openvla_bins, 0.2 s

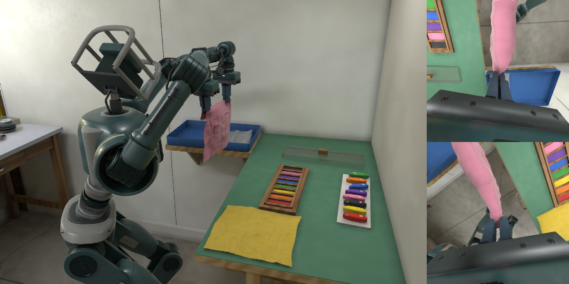R -27 -119 1350, 9 87 48, 81 21 -55, 8. L 56 -179 1502, 2 93 36, -83 -19 52, 3. Base. Camera 658, -3 -93 -36

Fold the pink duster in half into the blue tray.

128 128 128 128 128 128 13 128 128 128 128 128 128 13 128 128 128
